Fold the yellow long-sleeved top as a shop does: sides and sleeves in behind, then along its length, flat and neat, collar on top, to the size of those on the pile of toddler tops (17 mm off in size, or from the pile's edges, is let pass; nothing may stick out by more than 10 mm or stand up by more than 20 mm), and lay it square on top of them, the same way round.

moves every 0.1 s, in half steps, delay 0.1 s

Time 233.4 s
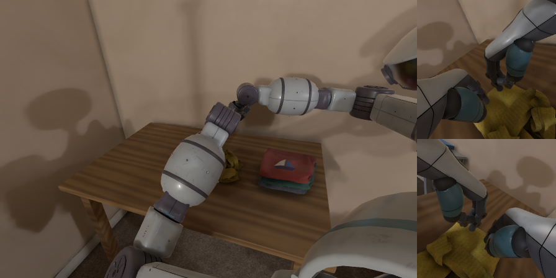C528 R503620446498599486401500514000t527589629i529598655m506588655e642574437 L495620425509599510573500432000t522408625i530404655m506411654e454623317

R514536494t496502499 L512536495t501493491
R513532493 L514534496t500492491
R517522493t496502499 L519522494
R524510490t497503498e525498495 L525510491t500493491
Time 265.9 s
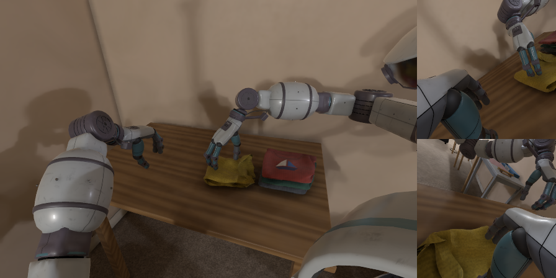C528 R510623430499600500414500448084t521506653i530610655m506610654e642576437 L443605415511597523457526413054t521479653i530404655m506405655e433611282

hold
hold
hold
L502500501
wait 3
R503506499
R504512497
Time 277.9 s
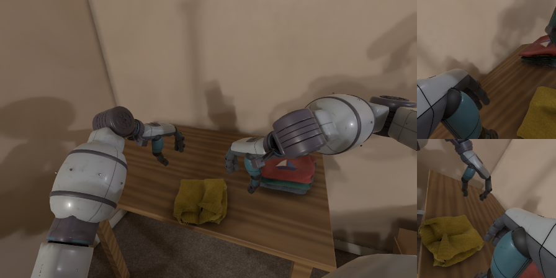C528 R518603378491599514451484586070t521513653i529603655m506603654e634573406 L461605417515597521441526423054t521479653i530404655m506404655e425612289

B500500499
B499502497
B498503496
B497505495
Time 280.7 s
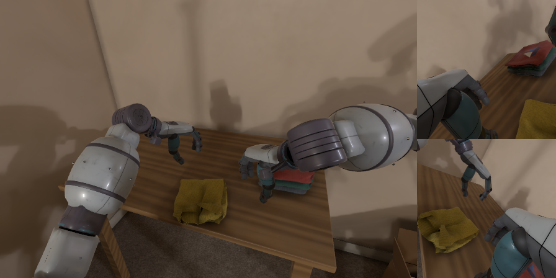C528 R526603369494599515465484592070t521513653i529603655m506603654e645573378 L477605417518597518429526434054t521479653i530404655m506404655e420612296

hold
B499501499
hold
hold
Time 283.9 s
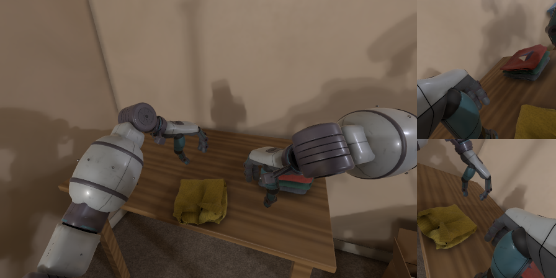C528 R529603366495599515471484594070t521513653i529603655m506603654e648573368 L482605416519597517426526438055t521479653i530404655m506404655e418612299

hold
hold
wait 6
B501498502
B503496505
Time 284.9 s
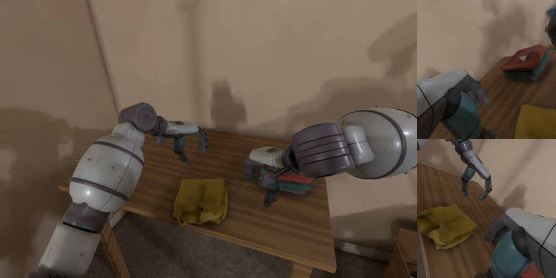C528 R529603366495599515471484594070t521513653i529603655m506603654e648573369 L482605416519597517426526438055t521479653i530404655m506404655e419612299

B503495506
B502496504
B499501498
R496498500 L496498500 B498503496
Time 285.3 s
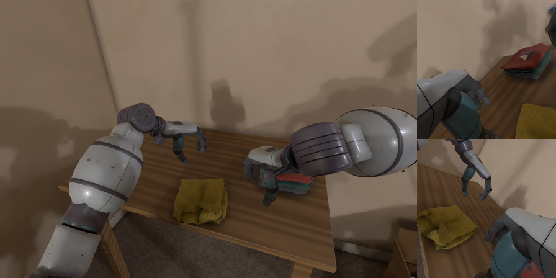C528 R528604367494599515469484594070t521513653i529603655m506603654e647573371 L481605417519597517427525437055t521479653i530404655m506404655e419612298

R492498502500498500500 L489498499500498500500 B497503495
R490500506 L484500500 B496502495
R489502508500496500500 L485502503500498500500 B495502493
R485500508 L479500505500496500500 B493503491
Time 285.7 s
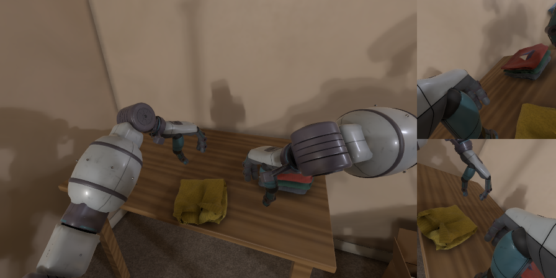C528 R528603367494599515470484594070t521513653i529603655m506603654e648573367 L481605416519597517426525437055t521479653i530404655m506404655e419611298

R481500510500496500500 L473498504500494500500 B492504489
R477498513500494500500 L467498503500494500500 B491504487
R474500515500494500500 L464500504500494500500 B490504486
R473500517502494501500 L463500505500494500500 B489505484
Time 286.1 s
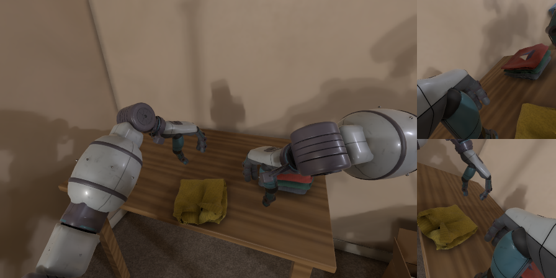C528 R528603367495599515469484594070t521513653i529603655m506603654e650573361 L480605416519597517427525437055t521479653i530404655m506404655e419610298

R472500519502492501500 L459498505502492501500 B488506483
R468500517500492500500e487494507 L454498505502492501500 B487506481
R467500519500492500500 L452500506500492500500 B486506481
R466498521499492502500 L452500506500492500500 B485506480
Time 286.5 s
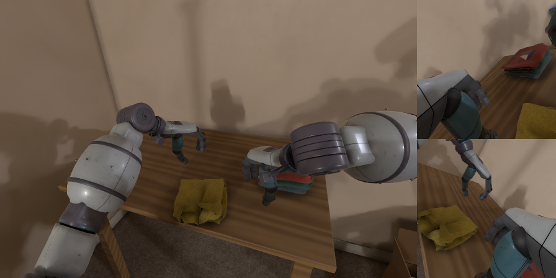C528 R528604367495599515469484594070t521513653i529603655m506603654e651573354 L480605416519597517427526437055t521479653i530404655m506404655e419610297

R464500521499492502500 L449500507500492500500 B485507479
R462500520502492501500 L449500507500492500500 B485507479
R464500521502492501500 L449502507500490500500 B485507479
R464500521502490501500e479496509 L449502507500490500500 B485507479
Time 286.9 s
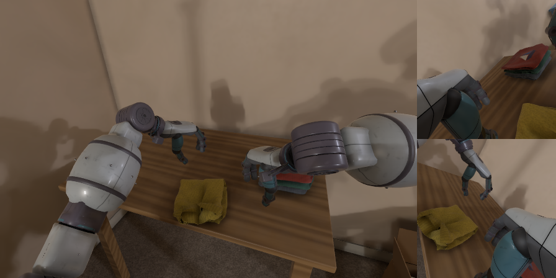C528 R527603367495599515469484594070t521513653i529603655m506603654e653573341 L480605416519597517427526437055t521479653i530404655m506404655e419608296

R465500522500490500500e479494509 L450498505500492500500 B485507478
R464500521500492500500e476496510 L450498505500492500500 B485507479
R465500520501492503500 L452500506502492501500 B485506480
R467500519502492501500 L452502506502492501500 B486506481
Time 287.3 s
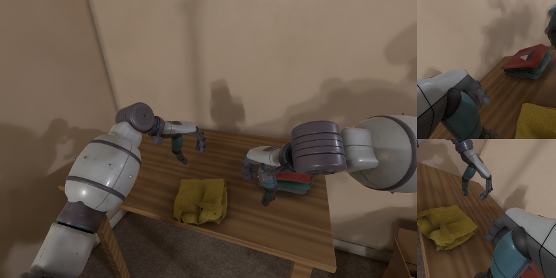C528 R527603367495599515469484594070t521513653i529603655m506603654e653572331 L480605416519597517427526437055t521479653i530404655m506404655e419607295

R470500518500492500500 L456500506499492502500 B487506481
R470500518500494500500 L460500508499492502500 B488506482
R473500517501494503500 L462500507500494500500 B489505484
R475500516501494503500 L464500504500494500500 B489504486
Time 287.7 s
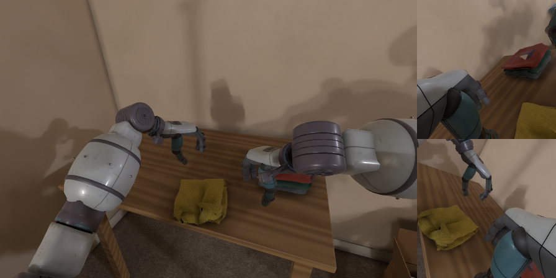C528 R527603367495599515469484594070t521513653i529603655m506603654e653573322 L480605416519597517427525437055t521479653i530404655m506404655e419606295

R479500514500494500500e485494508 L469500504500494500500 B490504487
R481500510500496500500e487492507 L473500504 B492504488
R484500509500496500500 L478500504500496500500 B494503490
R486502509 L482502504 B495502492
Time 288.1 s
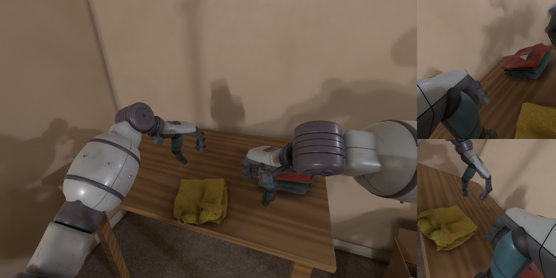C528 R527603366494599515469484594070t521513653i529603655m506603654e652572316 L480605416519597517427526437055t521479653i530404655m506404655e419605295

R492502507500498500500 L487502502500498500500 B496502494
R495500504 L491500500 B497501496
hold
L499500502
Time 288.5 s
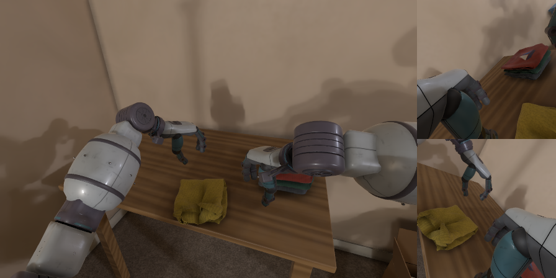C528 R528603367495599515469484594070t521513653i529603655m506603654e652572314 L480605416519597517427526437055t521479653i530404655m506404655e419605294

hold
R500500500
hold
hold
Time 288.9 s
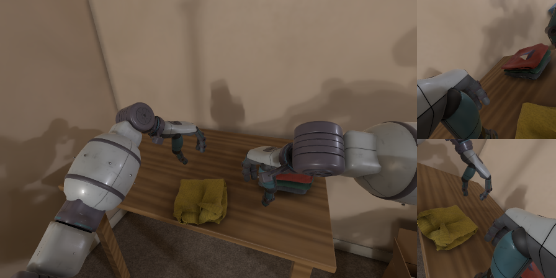C528 R528603367495599515469484594070t521513653i529603655m506603654e652572314 L480605416519597517427526437055t521479653i530404655m506404655e419604295

hold
hold
R494500506t500503500i500497500m500497500 L499500497499498502500t501499500i500501500m500501500
R485500510498500499500t500506500i500495500m500495500 L498500492499496502500
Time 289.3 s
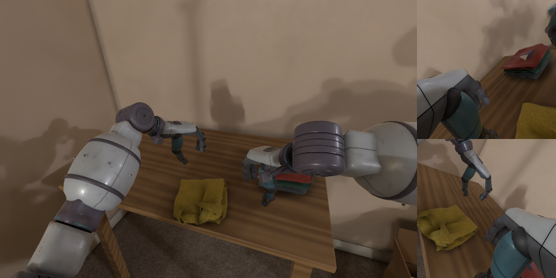C528 R527603367495599515469484594069t521514653i529603655m506603654e652572315 L480605416519597517427525437054t521479653i530404655m506405655e419604295

R474502518m500495500 L496502486496492503500
R465504527496500498500t500505500i500495500m500495500 L493502483495488504500i500501500
R459506535495502497500t500504500i500495500m500495500 L492504477494486508500
R452508540495502497500t500501500i500499500m500499500e444492520 L492508473492484507500
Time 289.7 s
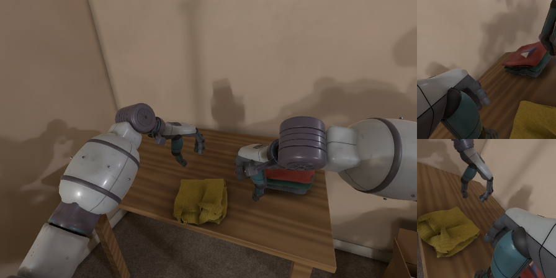C528 R520604372496599512470487594056t521520653i529596655m506596654e643572318 L478606412514598515431520430053t522478653i530406655m506405654e415603291

R451512542496500500500t500506500i500496500m500498500e445492518 L491512470492484507500
R453514541496500500500t500501500i500499500 L493514471492484507500
R459516539496500498500t500503500i500497500m500498500 L492514473490484506500
R460518537496500498500t500499500i501500500 L494516474490486506500
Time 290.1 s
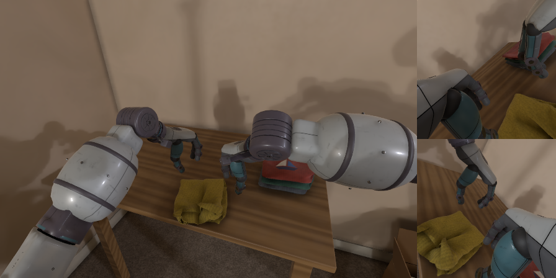C528 R510607381498600508470492595051t521523653i529594655m506594654e631571321 L476609406507599510440512421052t522478653i530406655m506405654e411602287

R462522537494502499500t500499500 L492520473492486507500
R465524536494500499500i500501500 L492522473493486505500
R468532535496500498500m500501500 L493528476493486505500
R470538531496500498500e460510503 L494534477493486505500
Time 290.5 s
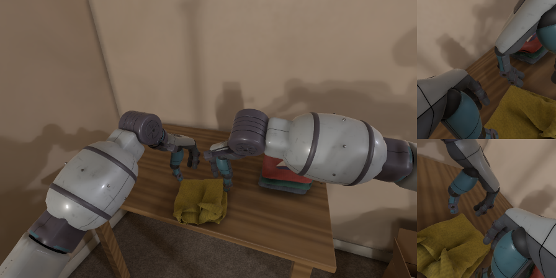C528 R503613388499600503470497595052t521522653i530594655m506594654e620573323 L474614400502600504448505414052t522478653i530406655m506405654e408601283

R477540526e464510504 L495534479494488503500
R482536522498500499500e475512500 L495532484495490502500
R490528515497500501500 L497524489
R493516510 L498514495497496501500
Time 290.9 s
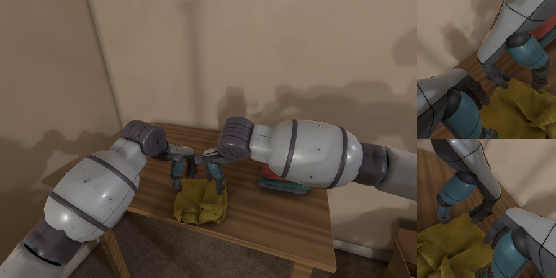C528 R499621393500600500470500595052t521522653i530594655m506595654e613575323 L473621396500600501455501411052t522478653i530406655m506405654e406602280

R497506505 L499506497
L501502498
hold
hold
R498506499 L500506500
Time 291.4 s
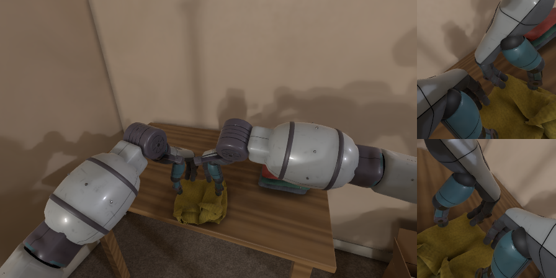C528 R498621394500600500470500595052t521522653i530594655m506595654e613576323 L473621396500600500456500410052t522478653i530406655m506405654e406602279

R498514499 L498512499
R497522501 L498520499
R496526500 L497524501
R496528500 L497528501500502500500
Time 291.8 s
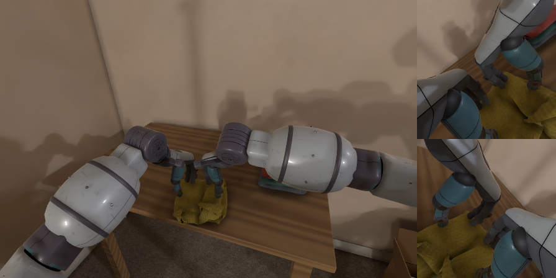C528 R497625394500600500470500595052t521522653i530594655m506595654e612578323 L473625396500600500456500410052t522478653i530406655m506405654e406603278

R496526500 L498528499
R497522501 L500522500
R498516499 L500516500
R498510499
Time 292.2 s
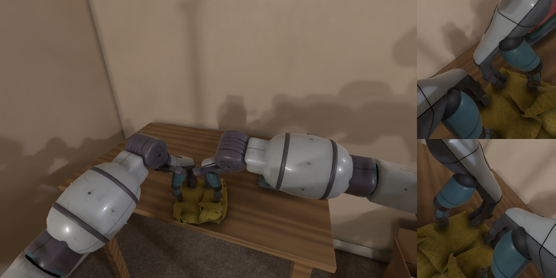C528 R497630394500600500470500595052t521522653i529594655m506594654e611581322 L473630396500600500455500411052t522478653i530406655m506405654e406604277

hold
hold
Ri501500500
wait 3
Lt499500500i499500500
R500502500m500500501 L500504500m499501500
hold
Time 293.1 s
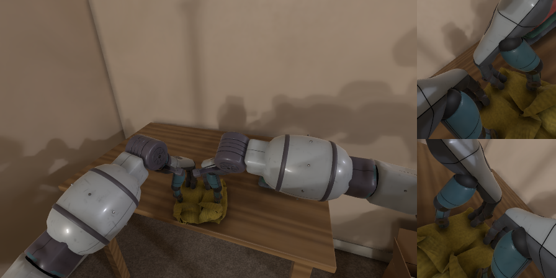C528 R497630394500600500470500595052t521522653i530594655m506594654e611581322 L473630395500600500455500411052t521478653i529406655m506406654e406605277

hold
L499502502
Rt501499501 Lt501500500i501500500
Ri500501500 Lm501500500
Rm500500499 Lm501499500
Lt500501500
hold
R500502500t500500499
Ri499500500
hold
Rt499500500m500500501
Lt500500501
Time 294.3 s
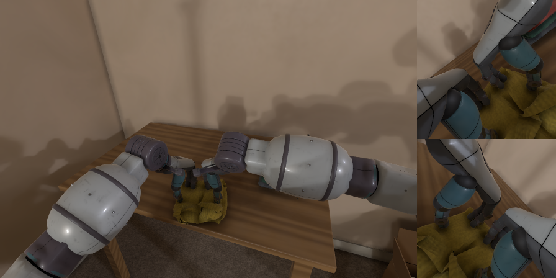C528 R497630394500600500470500595053t521521653i529594655m506594655e611581322 L473630395500600500455500411052t521478654i530406655m506406654e406605277

Rt499501500
R500502500498502499500t500501500i501500500
L500504500
R499502497 L498504499500502500500
R498504495500504500500 L499502497500504500500i499500500
R498504490500506500500 L500502496499504502500t500501499
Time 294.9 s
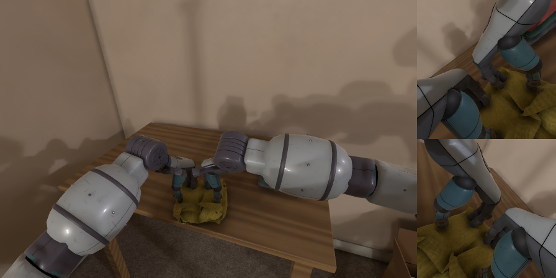C528 R497630393500600500471500596052t521522653i530594655m506594655e611581322 L473630395500600500454500411052t521478654i530406655m506406654e406605277

R498504487498508499500 L499502493499506502500m499499501
R497502485498508499500 L499502493500508500500
R496502482500510500500e496492503 L499504493500510500500
R496502482500510500500m499500499e498482504 L499502493500510500500i501501500
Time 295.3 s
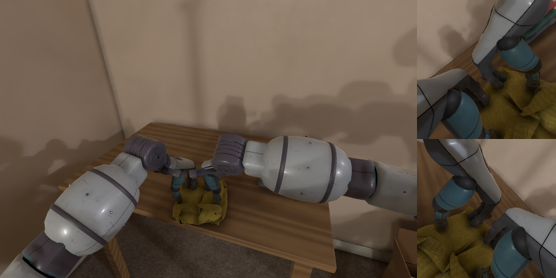C528 R496630391500600500477500597052t521522653i530595655m506594655e611581322 L473630394500600500450500414053t521478653i529405655m505405655e405604276

R498502483498510499500e495478504 L498502490500510500500
R498504483498510499500e495476504 L498502490498510499500m501500500
R496502482498510499500m500499500 L500502491498510499500
R496502482498510499500i500499500 L499502493500510500500m501500499
